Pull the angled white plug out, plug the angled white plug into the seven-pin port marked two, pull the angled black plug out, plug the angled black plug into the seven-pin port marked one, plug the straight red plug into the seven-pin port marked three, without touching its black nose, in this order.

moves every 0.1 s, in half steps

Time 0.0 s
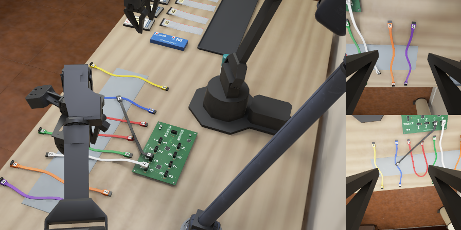C544 R494662500502600500468501405066 L466695422500600498467498406066

R500492500499500503474 L500474500507500501500
R504504487500500504500 L497474490
R511524465498500505500 L492474475
R517552437498498505500 L483464455
R518574412 L474458437
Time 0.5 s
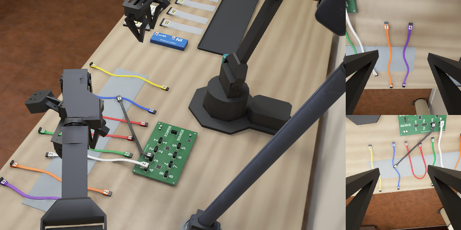C544 R495668495501600500467501406060 L466696419500600497467497406066

R515592398 L469460431
R511602393499494503500 L468464433
R511608393 L476466449
R509614394 L486468469507500501500
R511614391
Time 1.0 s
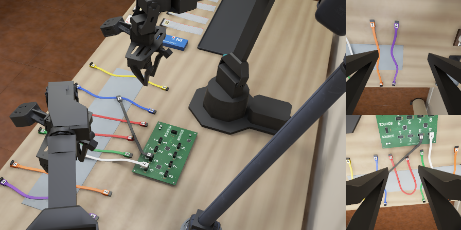C544 R497689474500600500469500405040 L461695409500600497467497405066

R515612389498496501500
R515610389
R512612388
R511610398
R511604411499496503500
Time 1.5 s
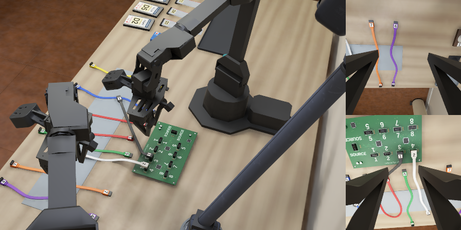C544 R500711454500600500470500405040 L462696409501600497467497405066

R509590435
R506574459
R502550479
hold
hold
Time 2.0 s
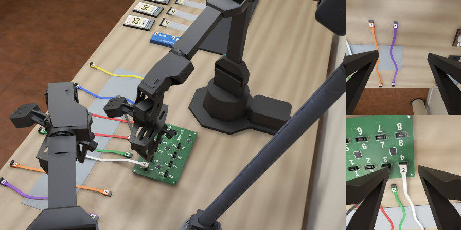C544 R501724447500600500472500404040 L462696409501600497467497405066

hold
R499502498498500501488
R494514501500498504500
R487528505501496506500
R481542507502494508500
